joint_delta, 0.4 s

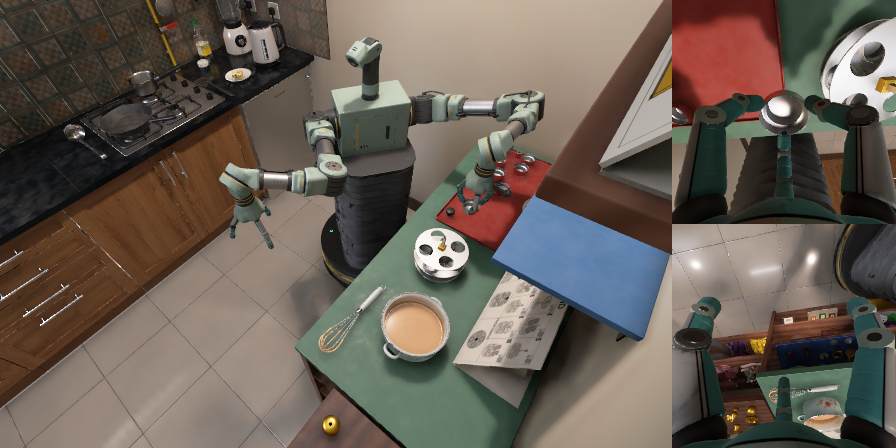R joints 98 -4 74 94 31 134 -52, 427 -484 188, 0 0 -100, 0 100 0, 142, tips 0 -82 147, 71 41 147, -71 41 147. L joints 116 48 -104 106 -107 110 -6, 465 254 170, -1 0 -100, 89 -46 0, 53, tips 0 35 146, 30 -17 146, -30 -17 146. Torso joints 245. Base. Camera 1181 -296 1069, -63 6 -77, 18 98 -6

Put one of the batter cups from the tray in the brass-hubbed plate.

R501500500500499500499500 L480315495231520510379485t500492498i489506497m511506497 B500500500
